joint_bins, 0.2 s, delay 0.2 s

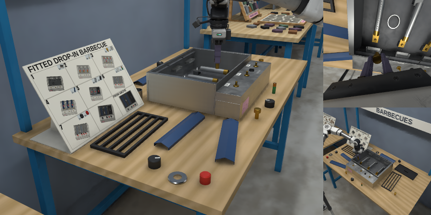R joints -33 110 101 111 74 73 -97, 674 -171 194, -1 -1 -100, 40 -92 0, 24. Torso joints 674. Base. Camera 251 972 543, 46 -78 -42, -86 -50 -2

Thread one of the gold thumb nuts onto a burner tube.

143 125 139 89 121 132 83 1 128 128 128 128
